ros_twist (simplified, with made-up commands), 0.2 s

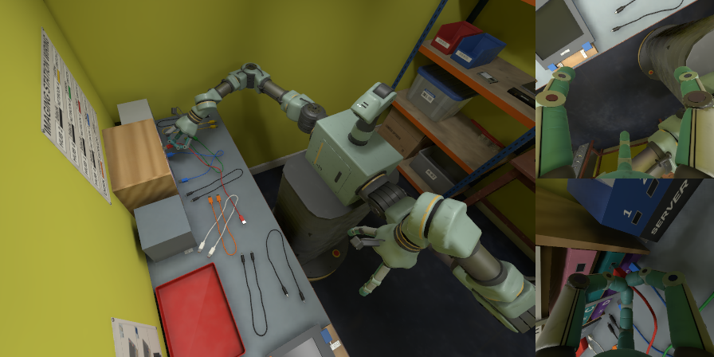R 569 -464 889, 74 3 -67, -67 9 -74, 1, tips 0 -4 129, 11 4 134, -6 7 132. L 269 333 1126, 0 0 -100, 0 -100 0, 142, tips 0 82 147, 71 -41 147, -71 -41 147. Base. Camera 630 326 1714, -34 -45 -82, -86 50 9

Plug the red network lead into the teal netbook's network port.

right_twist: {linear: {x: 0.016, y: 0.001, z: 0.004}, angular: {x: 0.00, y: 0.00, z: 0.00}}
right_gripper: {position: 0.000}
right_thumb: {thumb_x: 0.000, thumb_y: 0.000, thumb_z: 0.000}
right_index: {index_x: 0.000, index_y: 0.000, index_z: 0.000}
right_middle: {middle_x: 0.000, middle_y: 0.000, middle_z: 0.000}
left_twist: {linear: {x: 0.000, y: 0.000, z: 0.000}, angular: {x: 0.00, y: 0.00, z: 0.00}}
left_gripper: {position: 0.142}
left_thumb: {thumb_x: 0.000, thumb_y: 0.000, thumb_z: 0.000}
left_index: {index_x: 0.000, index_y: 0.000, index_z: 0.000}
left_middle: {middle_x: 0.000, middle_y: 0.000, middle_z: 0.000}
cmd_vel: {linear: {x: 0.000, y: 0.000}, angular: {z: 0.00}}
